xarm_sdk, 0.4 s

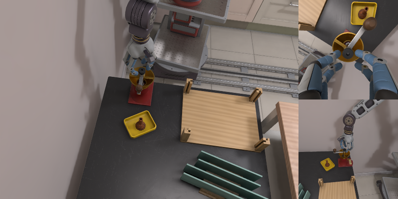R 816 -75 185, 0 1 -100, 72 -69 -1, 34, tips 18 -25 147, 18 25 147, -18 24 147, -18 -24 146. Base. Camera 1398 95 929, -52 -11 -85, -29 96 6
arm.set_servo_cartesian([816.2, -75.3, 185.3, -179.7, -0.2, 46.1])
arm.set_gripper_position(229)
arm.move_thumb(18.4, -25.2, 146.7)
arm.move_index(18.4, 24.8, 146.8)
arm.move_middle(-18.4, 24.5, 146.6)
arm.move_ring(-18.4, -24.0, 146.1)
base.move(0.0, 0.0, 0.0)

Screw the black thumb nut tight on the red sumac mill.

arm.set_servo_cartesian([832.1, -79.7, 185.6, -180.0, -0.5, 100.4])
arm.set_gripper_position(226)
arm.move_thumb(18.3, -24.9, 146.7)
arm.move_index(18.4, 24.6, 146.8)
arm.move_middle(-18.4, 24.1, 146.7)
arm.move_ring(-18.4, -25.0, 147.1)
